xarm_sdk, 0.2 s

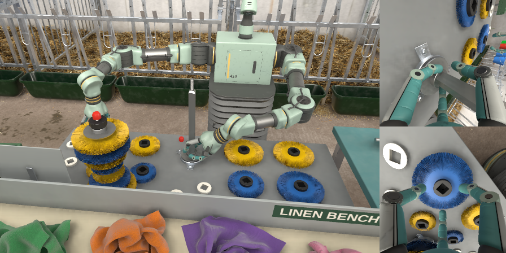R 428 -619 72, 0 0 -100, -23 97 0, 74, tips 0 -45 147, 39 22 147, -39 22 147. L 498 -211 43, -12 -72 -69, 32 -68 66, 43, tips 0 29 147, 9 -3 147, -44 -26 150. Base. Camera 1411 -115 807, -82 -9 -57, -11 99 0
right.set_servo_cartesian([427.9, -618.8, 72.2, -179.9, -0.1, -166.9])
right.set_gripper_position(440)
right.move_thumb(0.0, -45.4, 146.6)
right.move_index(38.6, 22.1, 146.8)
right.move_middle(-38.6, 22.1, 146.8)
left.set_servo_cartesian([497.9, -210.9, 43.4, 136.2, 18.3, 8.4])
left.set_gripper_position(258)
left.move_thumb(0.0, 28.5, 146.6)
left.move_index(9.0, -3.2, 146.6)
left.move_middle(-43.5, -25.8, 149.9)
base.move(0.0, 0.0, 0.0)

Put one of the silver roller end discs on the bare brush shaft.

right.set_servo_cartesian([427.9, -618.7, 72.3, -179.9, -0.1, -166.8])
right.set_gripper_position(443)
right.move_thumb(0.0, -45.3, 146.6)
right.move_index(38.9, 22.2, 146.9)
right.move_middle(-38.9, 22.2, 146.9)
left.set_servo_cartesian([497.3, -211.5, 40.5, 136.3, 18.2, 8.4])
left.set_gripper_position(166)
left.move_thumb(0.0, 28.9, 146.4)
left.move_index(1.5, -5.7, 144.5)
left.move_middle(-37.4, -21.9, 149.7)
base.move(0.1, -0.2, 0.0)
